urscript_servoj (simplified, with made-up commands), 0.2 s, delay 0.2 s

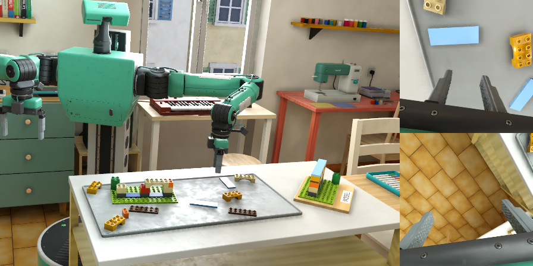R joints 102 25 -91 86 -80 94 -119, 633 -87 999, 0 1 -100, 0 100 1, 110. L joints 77 100 -82 119 89 -84 -60, 384 547 867, 1 0 -100, 98 19 1, 46. Torso joints 537. Base. Camera 2073 570 1514, -95 -6 -29, -9 99 9
right: servoj([1.7815, 0.4396, -1.5881, 1.4966, -1.3879, 1.6473, -2.0778])
right: rq_move(0)
left: servoj([1.3496, 1.7393, -1.4317, 2.0717, 1.5618, -1.4742, -1.0475])
left: rq_move(149)
set_torso([0.537])
set_base([0.000, 0.000, 0.0000])

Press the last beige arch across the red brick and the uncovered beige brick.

right: servoj([1.7763, 0.4403, -1.5913, 1.4987, -1.3924, 1.6415, -2.0773])
left: servoj([1.3866, 1.9318, -1.5642, 2.0086, 1.5523, -1.3825, -1.3603])
set_torso([0.541])
set_base([0.000, 0.000, 0.0002])
